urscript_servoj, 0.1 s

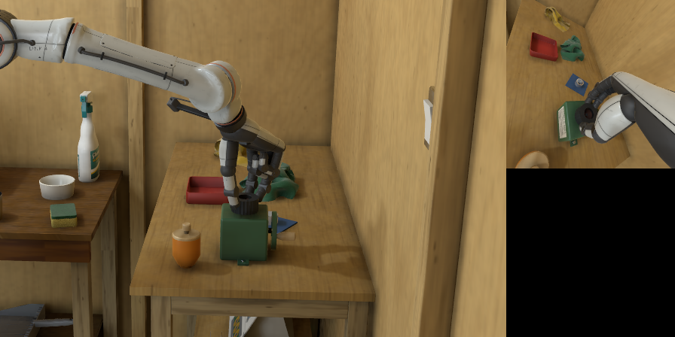R joints 8 22 85 18 62 -84, 713 25 130, 1 -1 -100, 73 68 0, 47, tips 21 32 176, 35 101 178, 8 101 177, -14 61 80, -31 60 72. Torso joints 369. Camera 399 -1622 726, 19 93 -30, 98 -19 3
servoj([0.1379, 0.3829, 1.4794, 0.3181, 1.0862, -1.4736])
rq_move(167)
set_thumb([0.021, 0.032, 0.176])
set_index([0.035, 0.101, 0.178])
set_middle([0.008, 0.101, 0.177])
set_ring([-0.014, 0.061, 0.080])
set_little([-0.031, 0.060, 0.072])
set_torso([0.369])

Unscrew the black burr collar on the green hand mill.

servoj([0.1667, 0.5212, 1.2823, 0.2575, 1.4173, -1.8686])
rq_move(194)
set_thumb([0.025, 0.075, 0.162])
set_index([0.032, 0.079, 0.173])
set_middle([0.008, 0.083, 0.171])
set_ring([-0.015, 0.060, 0.079])
